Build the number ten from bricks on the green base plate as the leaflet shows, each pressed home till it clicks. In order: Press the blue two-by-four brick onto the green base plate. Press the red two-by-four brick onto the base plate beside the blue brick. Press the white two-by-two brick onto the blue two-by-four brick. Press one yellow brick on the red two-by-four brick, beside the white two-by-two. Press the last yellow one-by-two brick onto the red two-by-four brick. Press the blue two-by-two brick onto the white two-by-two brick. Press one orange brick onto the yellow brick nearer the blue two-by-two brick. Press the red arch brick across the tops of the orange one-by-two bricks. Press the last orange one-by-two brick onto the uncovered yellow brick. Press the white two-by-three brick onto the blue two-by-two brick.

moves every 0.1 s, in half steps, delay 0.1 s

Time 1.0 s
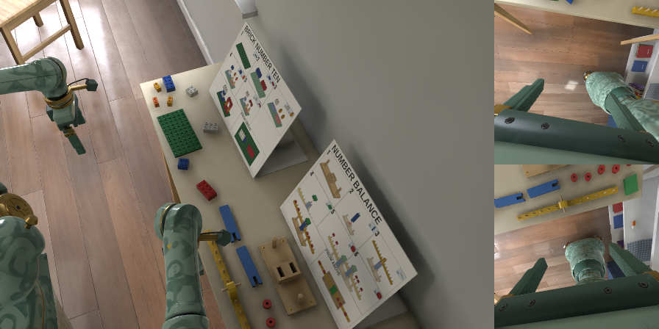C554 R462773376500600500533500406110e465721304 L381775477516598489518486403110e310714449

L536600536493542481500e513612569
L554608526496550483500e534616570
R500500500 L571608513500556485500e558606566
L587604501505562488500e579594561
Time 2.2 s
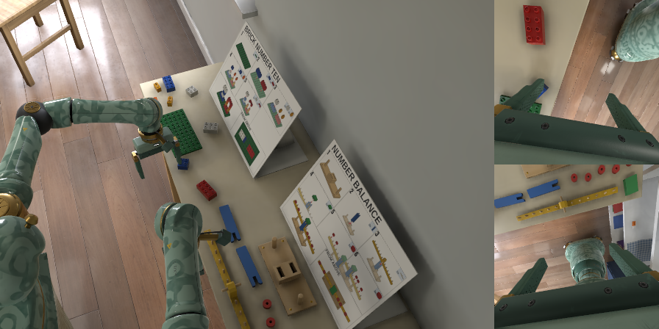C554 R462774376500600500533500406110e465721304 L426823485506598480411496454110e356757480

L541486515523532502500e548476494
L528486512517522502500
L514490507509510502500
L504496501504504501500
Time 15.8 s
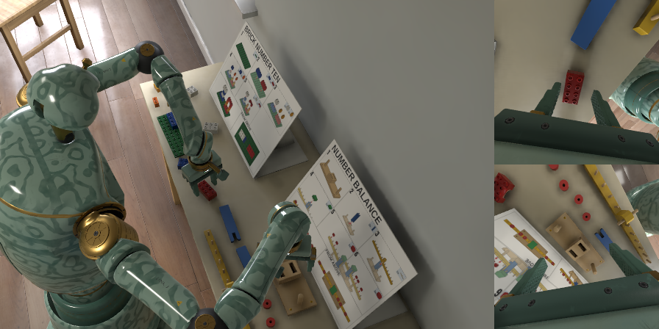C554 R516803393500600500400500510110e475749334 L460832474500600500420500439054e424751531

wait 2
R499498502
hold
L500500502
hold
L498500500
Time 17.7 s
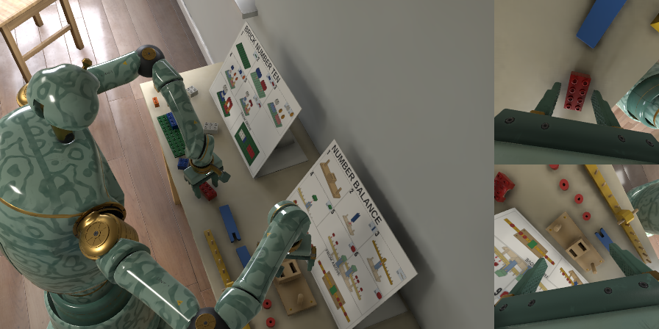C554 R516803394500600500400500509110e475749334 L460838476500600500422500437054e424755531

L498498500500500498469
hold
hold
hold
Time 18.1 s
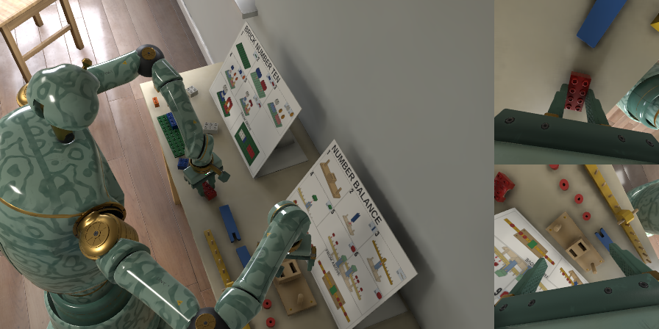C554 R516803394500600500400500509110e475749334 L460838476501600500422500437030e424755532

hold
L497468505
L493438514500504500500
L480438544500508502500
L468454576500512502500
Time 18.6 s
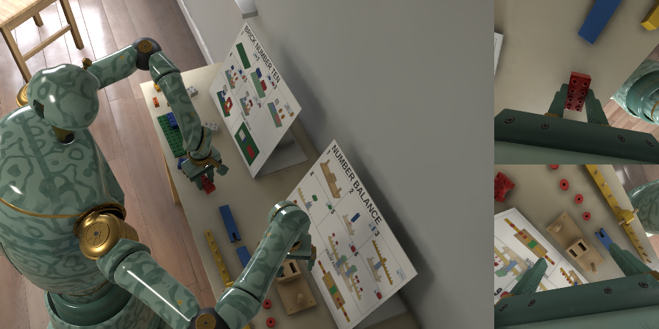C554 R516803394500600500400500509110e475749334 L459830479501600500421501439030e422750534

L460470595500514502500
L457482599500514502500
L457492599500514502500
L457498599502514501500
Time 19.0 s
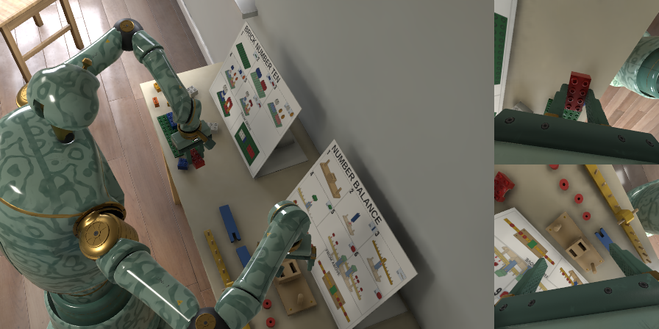C554 R516803394500600500400500509110e475749334 L452824496500600499416500446030e408746549

L455506602502514501500
L456514598502514501500
L464526579500512502500
L475532556500510500500
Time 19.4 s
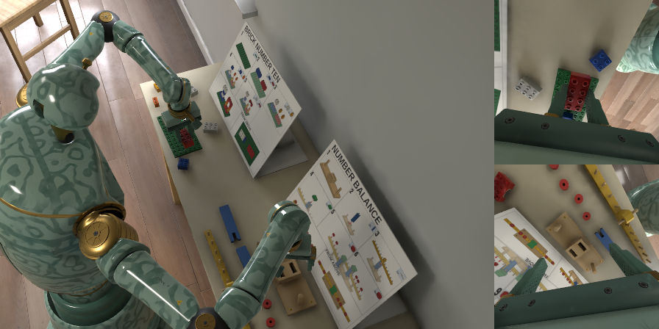C554 R516803394500600500400500509110e475749334 L442825517500600500410500456030e390748562

L486522528502506500500
hold
R500498498 L500500500
hold
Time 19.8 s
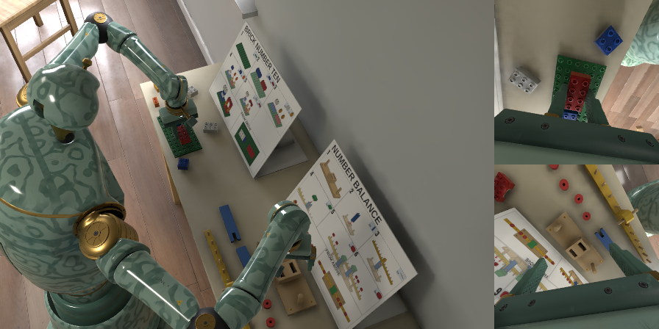C554 R516803394500600500400500509110e475749334 L439830525500600500408500460030e384752565

L500502500
L498512499
L498524499
L498524499
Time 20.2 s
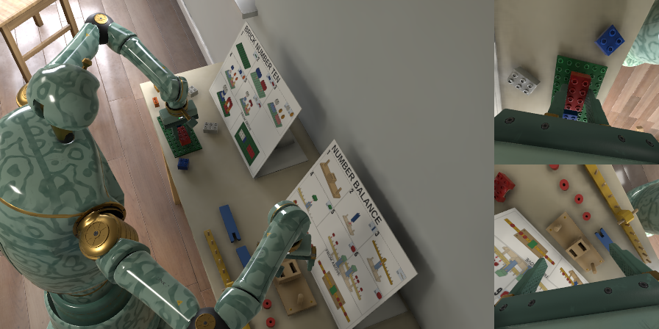C554 R516803394500600500400500509110e475749334 L439832525500600500408500460030e384753565

L498516500500502500500
L498512499
L500508498
L500504500
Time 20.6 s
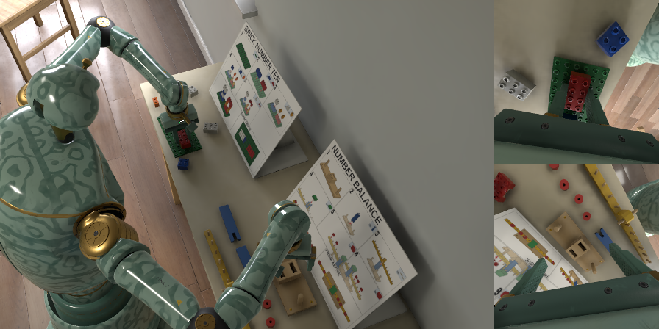C554 R516803394500600500400500509110e475749334 L439836525500600500408500461030e385755565

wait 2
L500508500
L500514500
L500518500
L500522500
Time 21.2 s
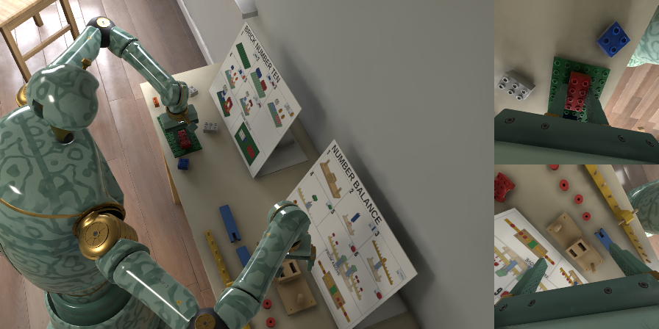C554 R516803394500600500400500509110e475749334 L439836525500600500408500461030e385756564

L498522500
L498518500
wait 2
L500510500
L500502500500498500517
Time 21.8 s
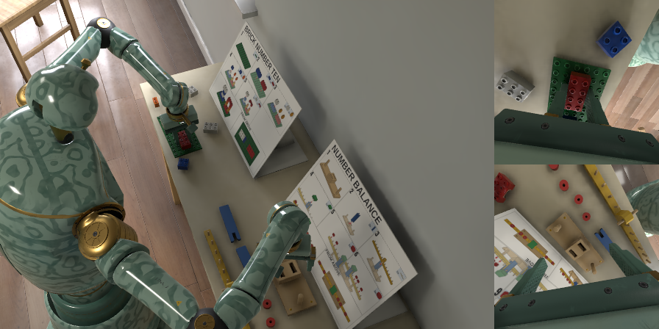C554 R516803394500600500400500509110e475749334 L439837525500600500408500461030e385756564

hold
L498500500
hold
L498494500500500500507
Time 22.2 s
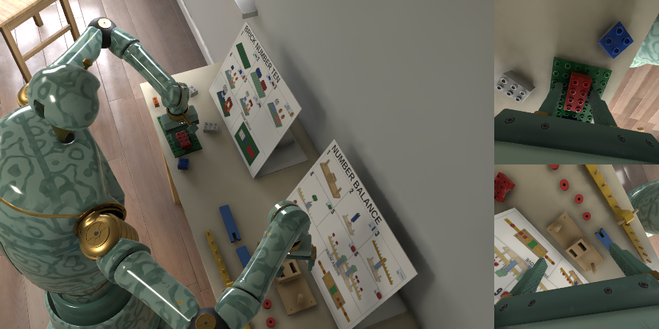C554 R516803394500600500400500509110e475749334 L439837525500600500408500460047e385756564

L500472502e495476503
L500448510500498500500
L502444541500494500500
L503456571500490500500
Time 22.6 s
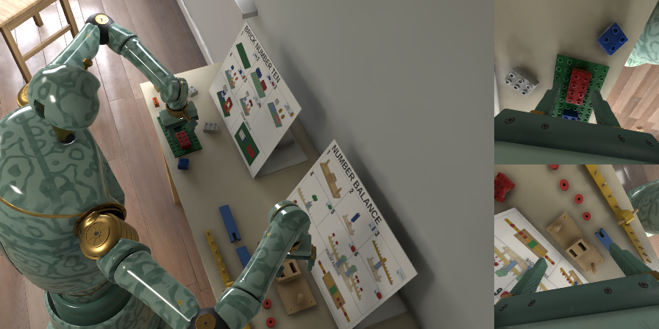C554 R516803394500600500400500509110e475749334 L439831526500600500409500460054e384752565

L506474589500490500500
L508486597500490500500
L506496597500488502500
L504500598500488502500
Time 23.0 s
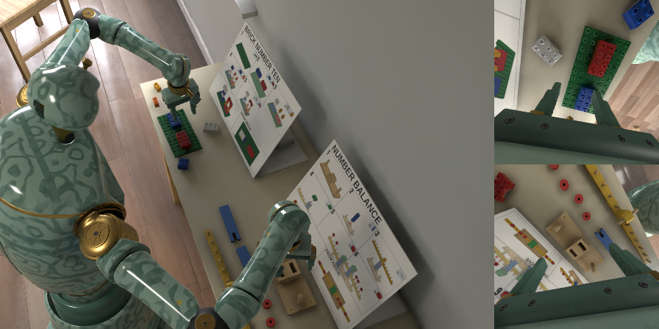C554 R516803394500600500400500509110e475749334 L441825544500600500412500453054e375750567

L506506597502490500500
L506510597502490500500
L505514596502488500500
L506520591502488500500
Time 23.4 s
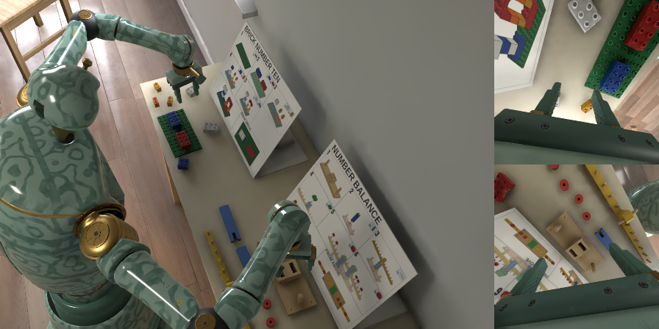C554 R516803394500600500400500509110e475749334 L442826565500600499416499446054e373752568

L503530571502492500500
L503534547502494500500e516514496
L502522524
hold
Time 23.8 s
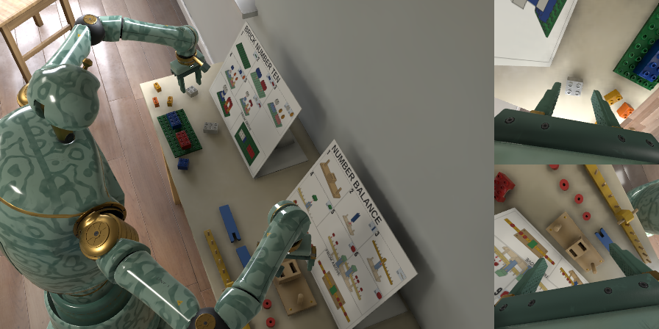C554 R516803394500600500400500509110e475749334 L443831580500600499420499440054e375756568

hold
L498500499
L498504499502498500500
L500516498502496500500
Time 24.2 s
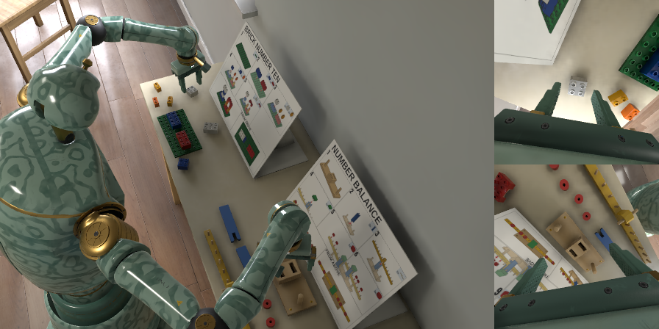C554 R516803394500600500400500509110e475749334 L443832582500600500420500440054e376756567

L500526498500494500500
L500524498
L498516499
L498508499
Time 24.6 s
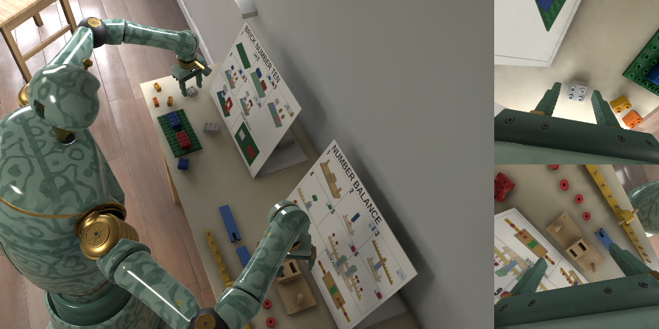C554 R516803394500600500400500509110e475750334 L443837582500600500422500437054e377758567

hold
hold
L500498500500500498460
L500498500500500498460
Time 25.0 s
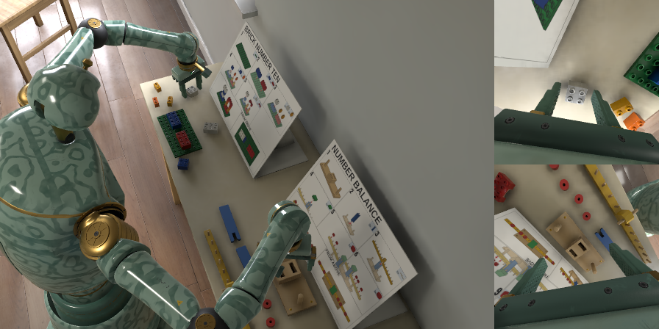C554 R516803394500600500400500509110e475749334 L443838581500600500422500437054e377759567

L498500500500500500460
L498500500500500500490
L500500500500500500490
L500500500500500500490
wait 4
L497468497
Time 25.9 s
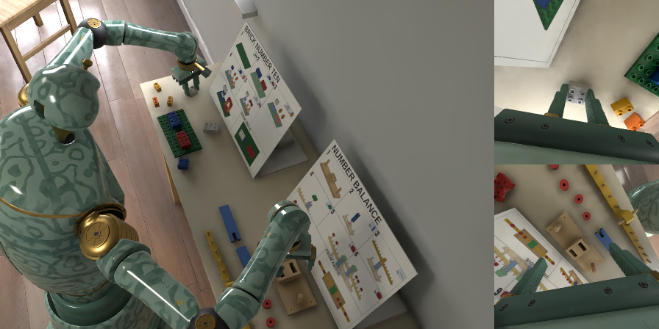C554 R516803394500600500400500509110e475749334 L443838582500600500422500437030e376759567

L495440489500504500500
L486434462500512500500
L475444432500516500500
L468460415499518502500
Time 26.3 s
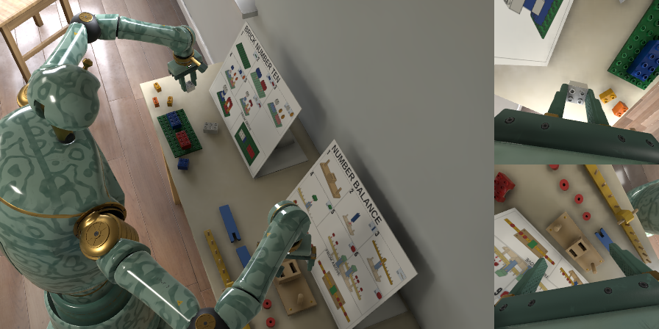C554 R516803394500600500400500509110e475749334 L441827576501600501419501442030e372754568

L464472406499518502500e472478503
L464484404498518500500e476482502
L464494406498518500500
L470512423499518502500
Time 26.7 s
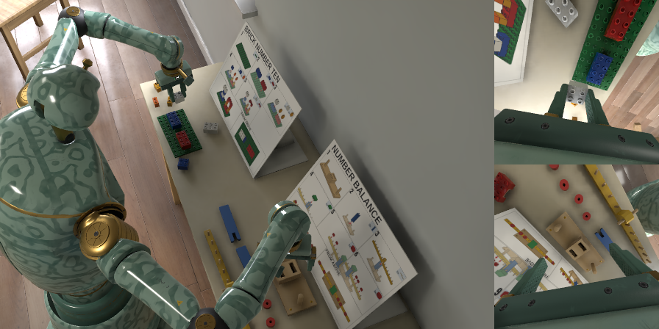C554 R516803394500600500400500509110e475749334 L433822556501600501412501453030e365750569

L481524447499514502500
L490520469
L496506491498502499500
L498500499
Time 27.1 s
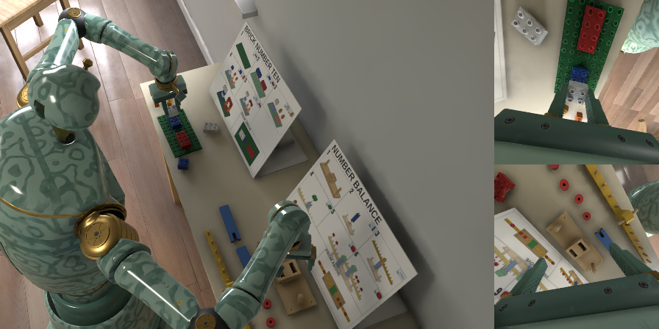C554 R516803394500600500400500509110e475750334 L430825546500600501408500460030e365751569

hold
hold
hold
L500512498
L501526498
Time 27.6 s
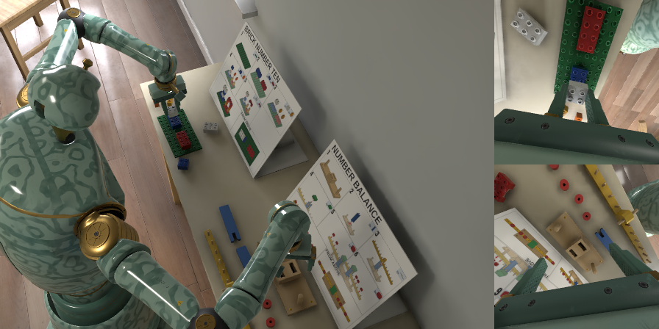C554 R516803394500600500400500509110e475750334 L430826546500600500408500460030e364751569

L500524498
L500514498
L498510499
L498508500
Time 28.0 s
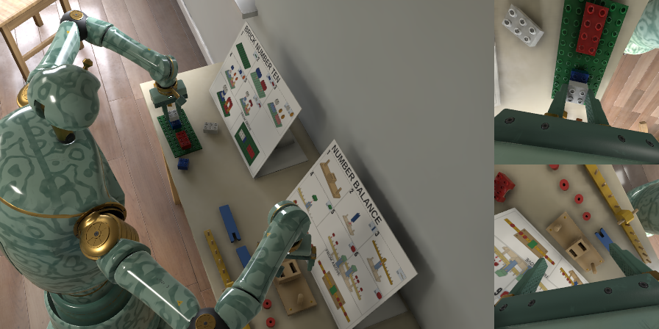C554 R516803394500600500400500509110e475750334 L430830546500600500408500460030e365753569

L500506500
hold
hold
L500500500
L500496500
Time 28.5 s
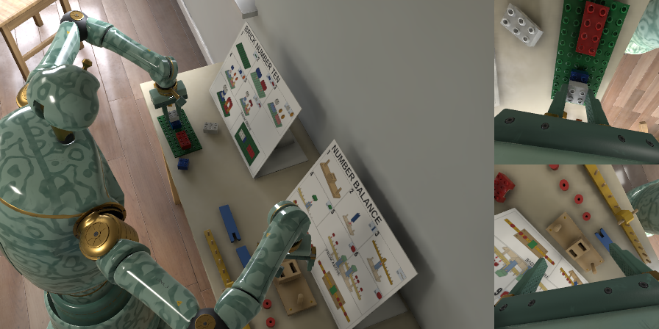C554 R516803394500600500400500509110e475750334 L430831546500600500408500460030e365754569

hold
L499496502
L499500502
L498506500
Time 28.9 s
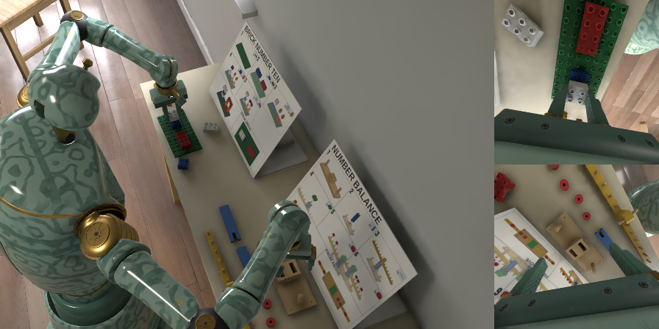C554 R516803394500600500400500509110e475750334 L430830546500600500408500460030e365754569

L500512498
L500516498
hold
L498512499
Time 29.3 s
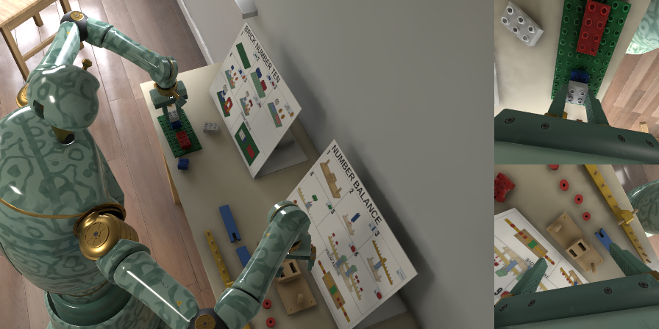C554 R516803394500600500400500509110e475749334 L430832546501600500408501460030e365754569

hold
hold
L500506500
L500502500499500502517
L500500500
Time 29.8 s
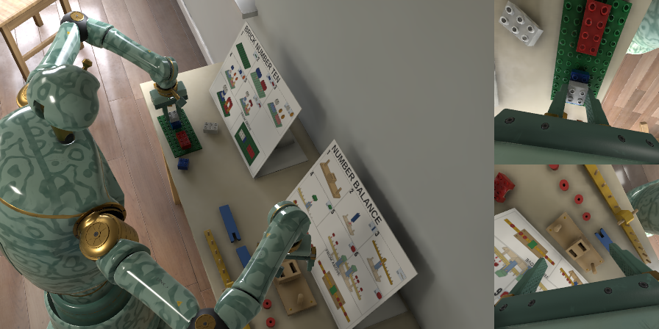C554 R516803394500600500400500509110e475750334 L430832546500600500408500460030e365754569

L500500500500500500500
hold
L498494499500498500507
L498472500500492500500
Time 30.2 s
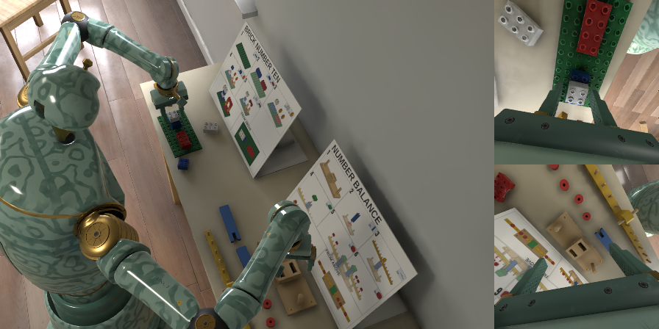C554 R516803394500600500400500509110e475750334 L430832546500600500408500460054e366754569

L497450505500482500500
L492452525500460500500
L487468547500440500500
L484492560500432500500e471490501
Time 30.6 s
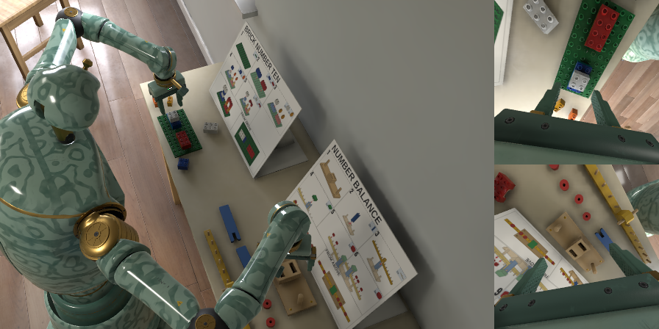C554 R516803394500600500400500509110e475750334 L429823550500600500419500441054e363751570

L484510566500432500500e473494500
L485520565500432500500
L486530561500432500500
L489538548502436500500
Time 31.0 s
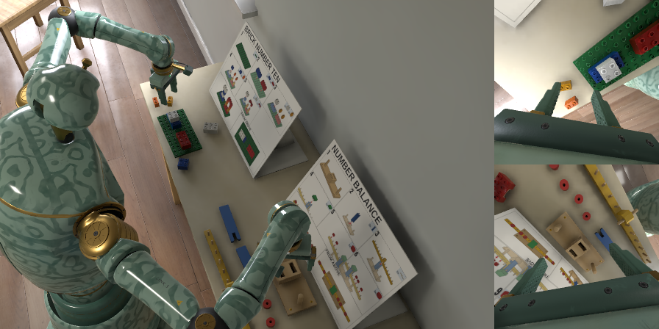C554 R516803394500600500400500509110e475749334 L426826564500600500460499408054e357750570

L491540531502446500500
L496526516501468498500
hold
hold
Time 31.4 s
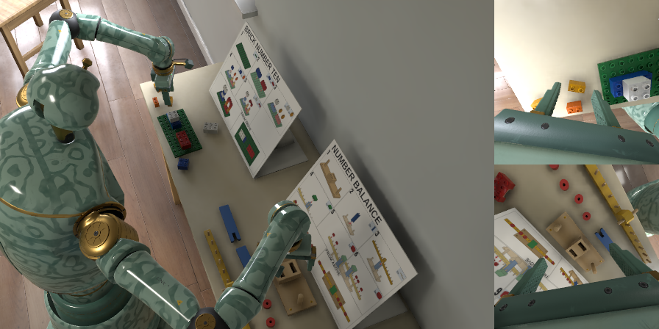C554 R516803394500600500400500509110e475749334 L424833570500600500492500400054e357753570

hold
hold
L498514499500496500500
L498526499498492500500
L500526498498494500500
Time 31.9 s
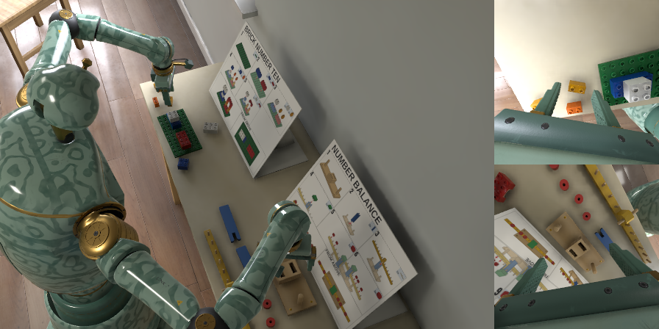C554 R516803394500600500400500509110e475749334 L424834570500600500493500400054e357753570

L500518500
L500508500
hold
hold
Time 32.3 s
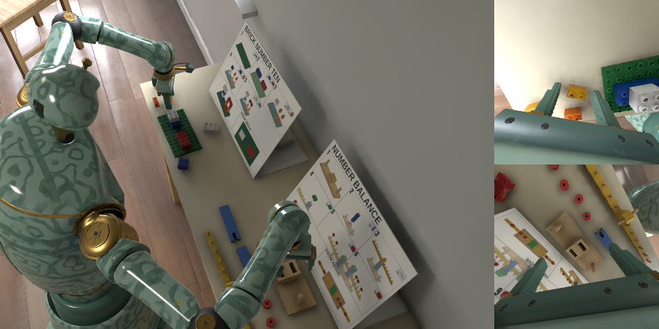C554 R516803394500600500400500509110e475749334 L424838570500600499496499400054e358755570

L500498498500500500460
L500498498500500500460
L498500500500500500460
L498500500500500500490
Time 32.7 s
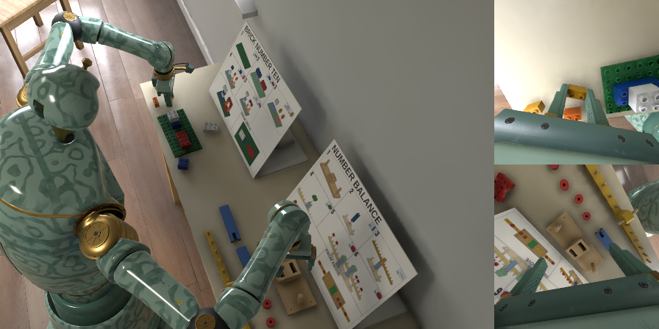C554 R516803394500600500400500509110e475749334 L424838570500600499496499400031e358755570

L500500500500500500490
L500500500500500500490
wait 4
L499466496500508500500
L503434487500520500500
L511428454500544500500
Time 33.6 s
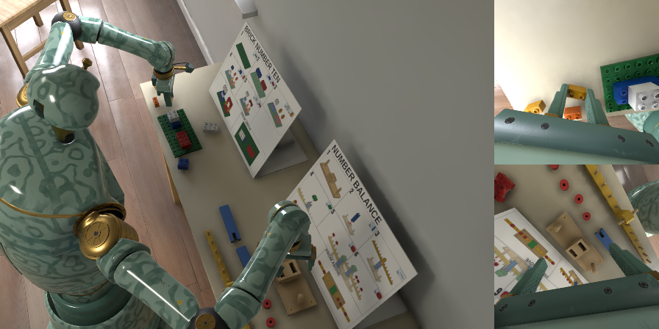C554 R516803394500600500400500509110e475749334 L424836570500600499494499400030e357754570

L519440419500564502500e516470498
L529454400500574502500e538470497
L537470394500576500500
L541486391500576500500
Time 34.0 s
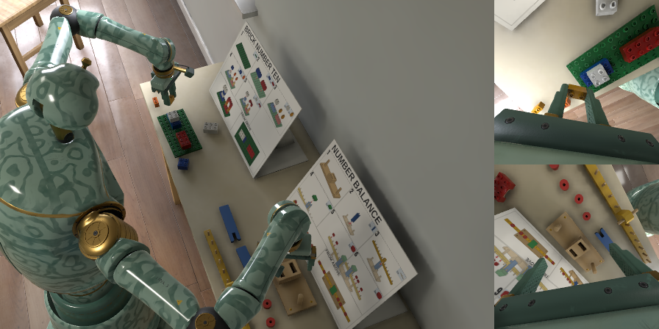C554 R516803394500600500400500509110e475749334 L428822555500600500452500412030e361748569

L537500394498574500500
L528518415498564500500
L516530442500550498500
L507522471500528498500
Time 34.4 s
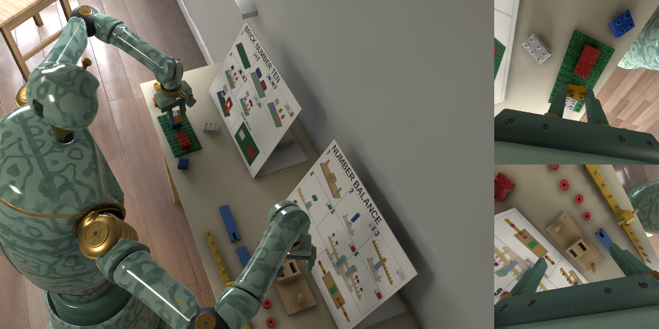C554 R516803394500600500400500509110e475749334 L436823533499600500414500449030e376748567

hold
L498500499
L498500499500500500500
hold
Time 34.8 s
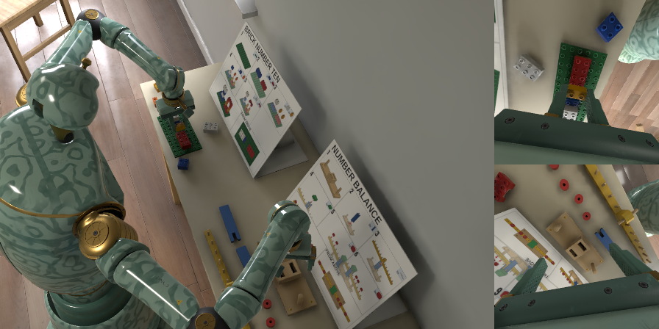C554 R516803394500600500400500509110e475749334 L437825530500600500408500460030e378750566

hold
L499512502
L499524504
L499522504
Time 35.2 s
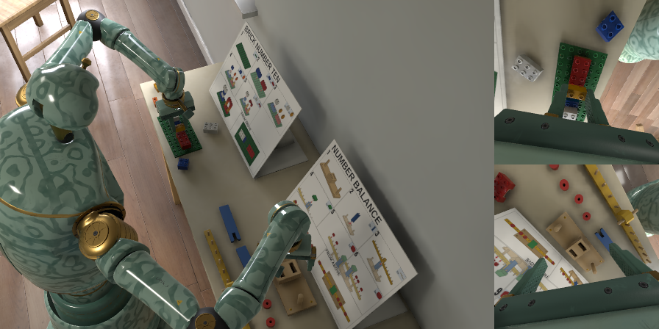C554 R516803394500600500400500509110e475749334 L437827530500600500408500461030e379751566

L498514500
L498510499
L500508500
L500504500
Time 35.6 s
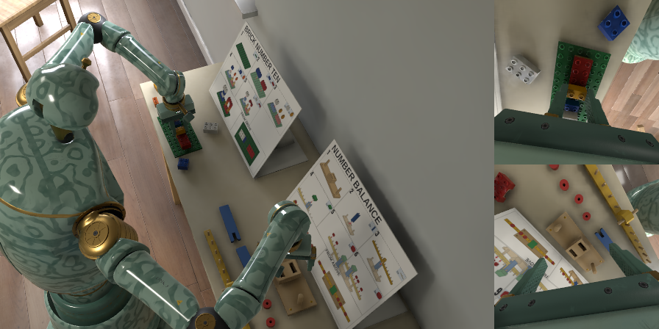C554 R516803394500600500400500509110e475749334 L437831530500600500408500460030e379753566

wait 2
L500506500
L500510498
L500510498
L500510500
